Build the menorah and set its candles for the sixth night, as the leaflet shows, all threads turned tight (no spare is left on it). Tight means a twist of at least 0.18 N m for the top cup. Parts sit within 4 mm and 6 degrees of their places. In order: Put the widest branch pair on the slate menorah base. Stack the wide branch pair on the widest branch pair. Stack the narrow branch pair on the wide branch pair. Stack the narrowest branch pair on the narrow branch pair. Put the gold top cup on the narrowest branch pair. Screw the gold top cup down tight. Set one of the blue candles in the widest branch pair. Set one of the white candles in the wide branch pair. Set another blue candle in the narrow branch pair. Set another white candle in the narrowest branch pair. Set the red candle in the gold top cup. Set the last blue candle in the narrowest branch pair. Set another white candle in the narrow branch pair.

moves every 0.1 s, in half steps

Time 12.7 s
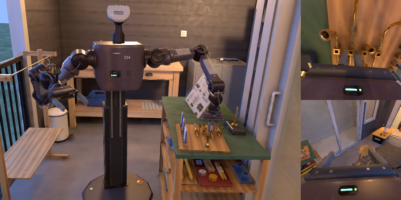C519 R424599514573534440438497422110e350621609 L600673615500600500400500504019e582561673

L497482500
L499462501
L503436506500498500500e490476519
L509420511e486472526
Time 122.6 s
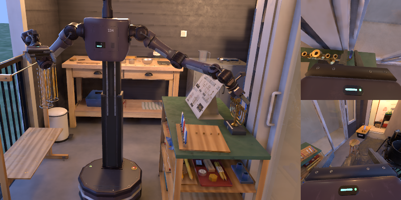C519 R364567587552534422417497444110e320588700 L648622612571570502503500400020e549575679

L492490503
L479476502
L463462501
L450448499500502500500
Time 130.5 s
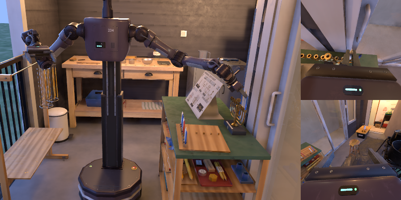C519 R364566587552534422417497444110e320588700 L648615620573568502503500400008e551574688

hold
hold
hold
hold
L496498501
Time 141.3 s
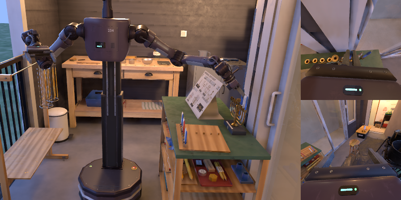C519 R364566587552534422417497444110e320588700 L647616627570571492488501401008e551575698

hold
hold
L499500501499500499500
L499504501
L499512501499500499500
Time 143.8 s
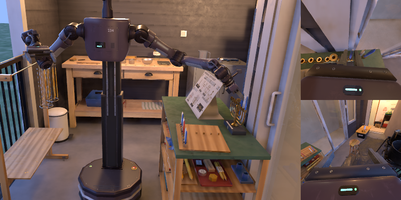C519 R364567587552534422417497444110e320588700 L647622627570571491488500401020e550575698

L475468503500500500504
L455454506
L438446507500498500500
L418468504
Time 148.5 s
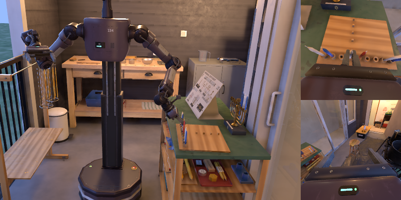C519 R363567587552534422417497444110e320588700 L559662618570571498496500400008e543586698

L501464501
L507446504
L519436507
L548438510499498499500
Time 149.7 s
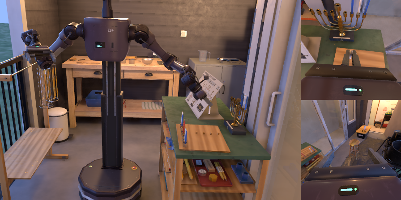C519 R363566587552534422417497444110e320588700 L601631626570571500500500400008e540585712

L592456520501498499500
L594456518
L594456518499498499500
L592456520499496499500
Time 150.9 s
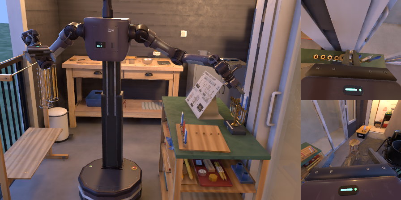C519 R364566587552534422417497444110e320588700 L648616634570571502503500400008e551573700

L496502504
hold
hold
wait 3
L496496501
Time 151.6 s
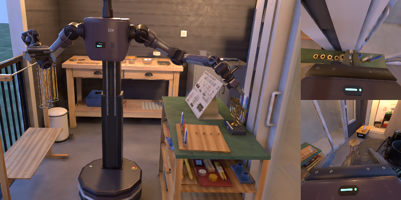C519 R364567587552534422417497444110e320588700 L648616635571571502503500400008e551573700

hold
hold
hold
L497500503499500499500
L497504503
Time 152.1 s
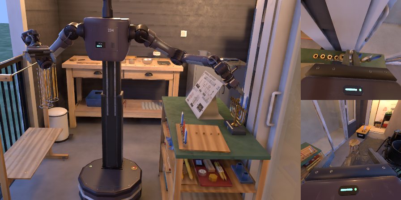C519 R364566587552534422417497444110e320588700 L647616635571571502503500400008e551574701

L497512503
L497518503
L497520503
L499520504
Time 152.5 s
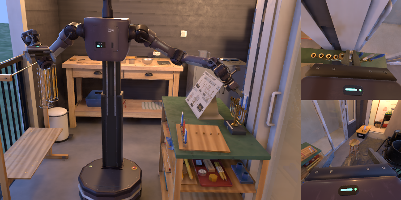C519 R364566587552534422417497444110e320588700 L647620635571570502503500400008e551574701

L497512503
L497502503
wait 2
L497496503500500500512
hold
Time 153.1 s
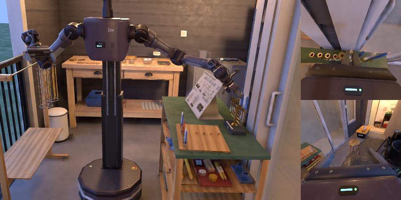C519 R364566587552534422417497444110e320588700 L647622635571570502503500400008e551574701

hold
hold
hold
L499498501
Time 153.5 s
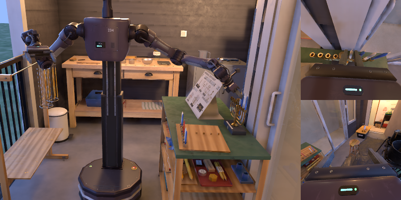C519 R364566588552534422417497444110e320588700 L647622635571570502503500400020e551574701

L493490502
L480476500
L465460499
L450448499
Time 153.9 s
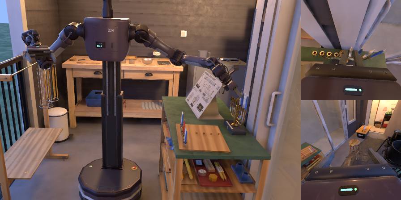C519 R364566587552534422417497444110e320588700 L643618634571570502503500400020e550575703

L433456494500502500504
L415484487
L406510482500502500500
L405526478
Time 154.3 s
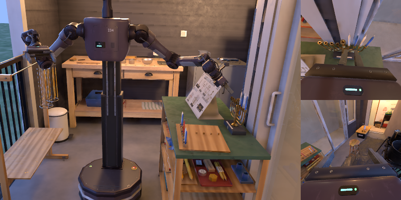C519 R363567588552534422417497444110e320588700 L626613631571570501501499400023e544582707

L405536478
L405538478501502501500
L405538478
L405538478500502500500
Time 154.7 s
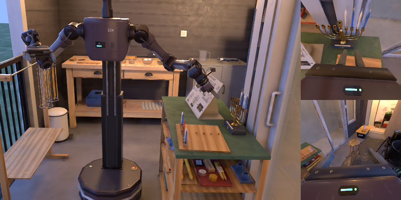C519 R363566587552534422417497444110e320588700 L605622626571570500500500400024e539587709

L406536476
L408536478499502501500
L408538478
L405538478500502500500
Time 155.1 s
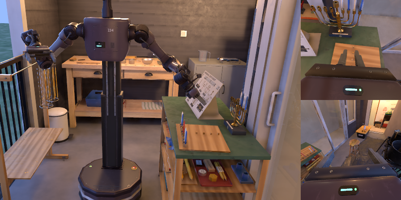C519 R363567587552534422417497444110e320588700 L585630620571571499499500400024e538588709

L408536478
L408536478500502500500
L408538478
L408538478501502501500
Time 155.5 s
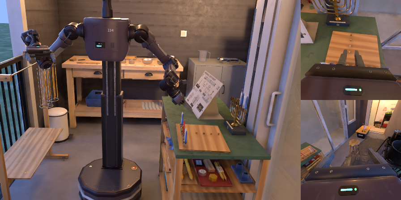C519 R363567587552534422417497444110e320588700 L564639615571570498498500400024e539589703

L418546479
L435558479499502501500
L463556487
L494544494
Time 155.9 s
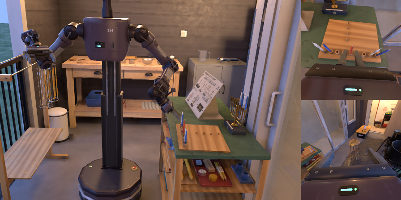C519 R363567587552534422417497444110e320588700 L549650610571570498497500400024e538590693

L508528500
hold
L500502503
hold
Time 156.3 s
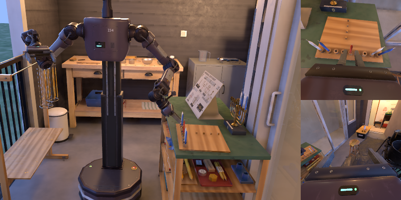C519 R363566588552534422417497444110e320588700 L551654610571570498497500400024e539590692

hold
hold
L501498501
L503500500
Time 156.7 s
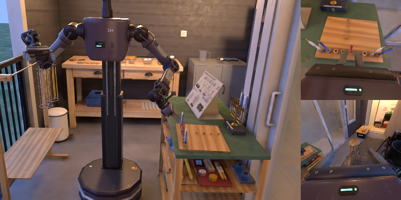C519 R363567587552534422417497444110e320588700 L551654610571570498497500400024e539590692

hold
hold
hold
L510508501
L520518502500502500500
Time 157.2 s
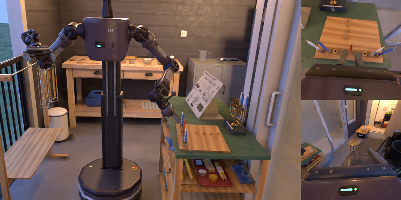C519 R363567587552534422417497444110e320588700 L552655609571570498497500400024e539589692

L527524501
L531528499
L528524499
L520516502
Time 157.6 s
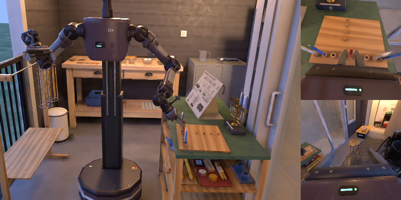C519 R363567587552534422417497444110e320588700 L558661609571570497496500400024e541587690

L510508501
hold
hold
L499498501500500500484
hold
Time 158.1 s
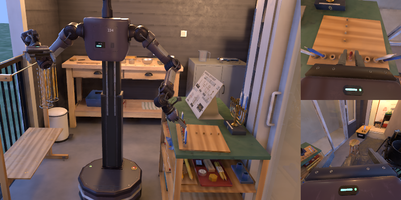C519 R363567587552534422417497444110e320588700 L559662609571570497496500400024e542587690

hold
hold
hold
hold
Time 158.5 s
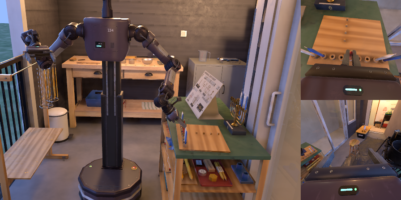C519 R363567587552534422417497444110e320588700 L559662609571570497496500400008e542587690

L500496503
L500480503500500500497
L500462503
L509442505500498500500
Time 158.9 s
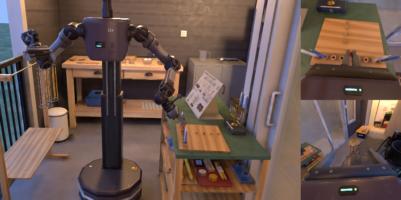C519 R363567587552534422417497444110e320588700 L559657609571571497496500400008e541587691

L523430511
L553434523500498500500
L580442532
L593446536500498500500
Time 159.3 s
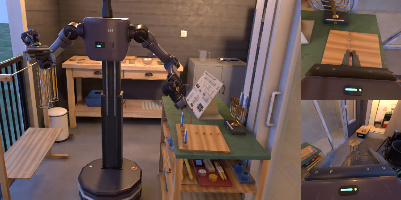C519 R363567588552534422417497444110e320588700 L573643614571571498497500400008e541587701

L593450536
L593452536500498500500
L593452536e498496526
L591450535500498497500e499496518
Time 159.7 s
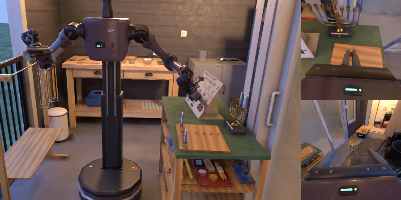C519 R363567587552534422417497444110e320588700 L593632622570571499498500400008e541586708

L591450535500496497500e504494510
L593450536e506490503
L593450536500498500500e511486500
L593450536e515482495
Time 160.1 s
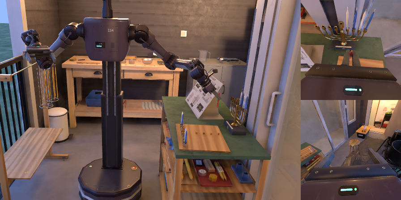C519 R363566587552534422417497444110e320588700 L614622630570571500500500400008e542584710

L591450535500498500500
L590452537
L591450535499498499500
L588454535
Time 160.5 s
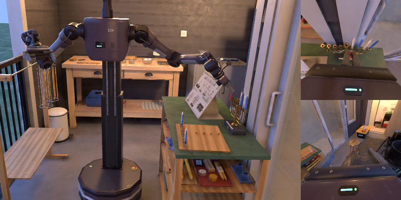C519 R364567587552534422417497444110e320588700 L635611637570571501501500400008e547579708

L581460534500498500500
L560478527
L537496516
L516506510
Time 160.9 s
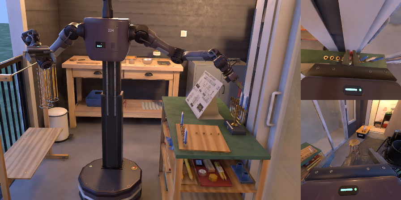C519 R364566587552534422417497444110e320588700 L647608642570572502502500400008e551572706

L501506504
L497506503
L497504503
hold
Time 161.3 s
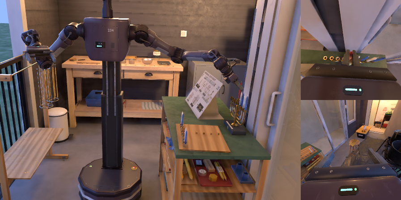C519 R363567587552534422417497444110e320588700 L647610642570571502502500400008e551572706

hold
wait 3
L494496503
hold
hold
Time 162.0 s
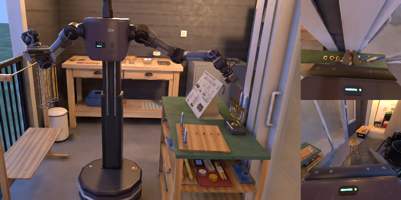C519 R364566587552534422417497444110e320588700 L647610642570571502502500400008e551572707

hold
L501500501500498497500
L503504500
L501512501500500497500
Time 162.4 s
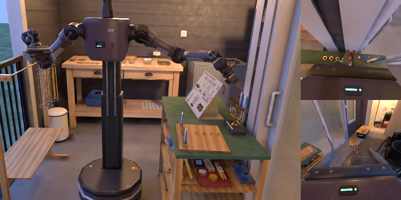C519 R364566587552534422417497444110e320588700 L648611642571570502503500400008e551572706

L500516503
L497520503
L497520503
hold
